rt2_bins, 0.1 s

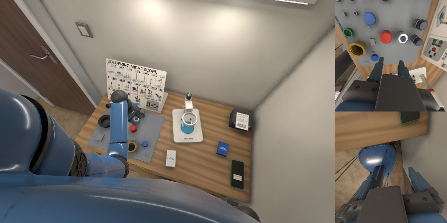R 136 -222 148, 5 0 -100, 0 -100 0, 94. L 441 322 144, 4 -18 -98, 97 -22 8, 42. Base. Camera 95 20 942, 49 15 -86, 30 -95 0

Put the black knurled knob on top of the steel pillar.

0 128 128 128 128 128 128 0 123 140 123 125 129 142 142 128 128 128
